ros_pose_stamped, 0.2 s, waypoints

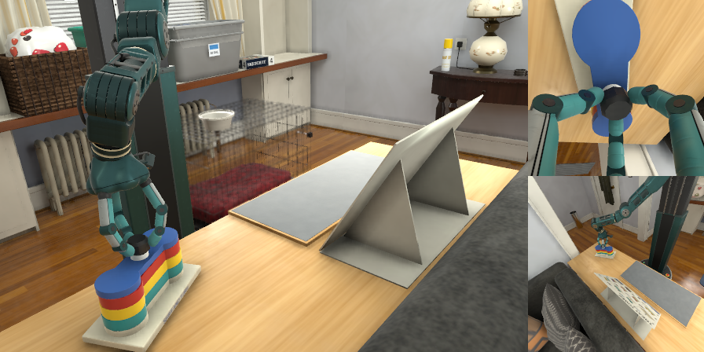R 444 -376 127, 27 -3 -96, 96 -10 27, 31, tips 0 -24 152, 21 12 152, -20 12 152. Base. Camera 1026 -680 490, -63 67 -38, 74 67 -5
pose: {position: {x: 0.4436, y: -0.3762, z: 0.1274}, orientation: {x: 0.735, y: 0.664, z: 0.091, w: 0.105}}
gripper: {position: 0.0314}
thumb: {thumb_x: 0.0000, thumb_y: -0.0245, thumb_z: 0.1520}
index: {index_x: 0.0209, index_y: 0.0121, index_z: 0.1521}
middle: {middle_x: -0.0202, middle_y: 0.0117, middle_z: 0.1520}
base: {forward: 0.0000, left: 0.0000, turn_left: 0.000}

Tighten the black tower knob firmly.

pose: {position: {x: 0.4439, y: -0.3745, z: 0.1282}, orientation: {x: 0.873, y: 0.466, z: 0.067, w: 0.125}}
gripper: {position: 0.0166}
thumb: {thumb_x: 0.0000, thumb_y: -0.0106, thumb_z: 0.1461}
index: {index_x: 0.0040, index_y: 0.0021, index_z: 0.1432}
middle: {middle_x: -0.0023, middle_y: 0.0017, middle_z: 0.1431}
